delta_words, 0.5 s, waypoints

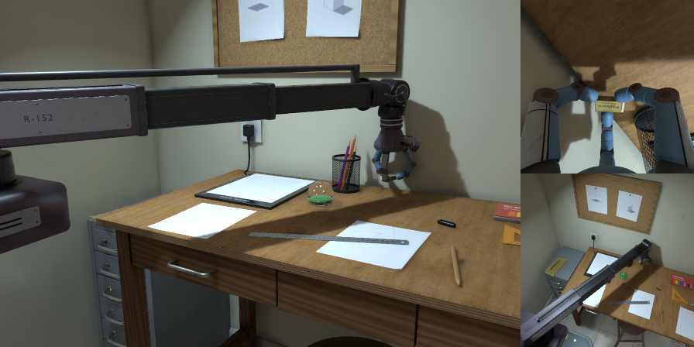R 361 328 1288, 5 100 7, -100 4 5, 27, tips 0 -23 132, 18 9 131, -19 10 132. Camera 1112, 0 23 97, 100 2 0

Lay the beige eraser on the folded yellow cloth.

R up 55 tipaway 0 close 15t500502499i497500499m504496498
